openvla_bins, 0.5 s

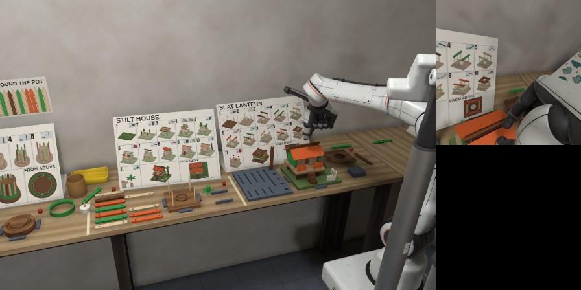R 366 -45 1502, -12 81 57, 57 -41 71, 5, tips 22 47 175, 23 84 177, 9 62 104, -14 57 93, -30 56 84. Base. Camera 871, -1 -89 -46

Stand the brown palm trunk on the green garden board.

87 123 144 125 64 98 2 128 127 128 128 129 128 128 128 128 129 129 127 128 129 127 128 128 128
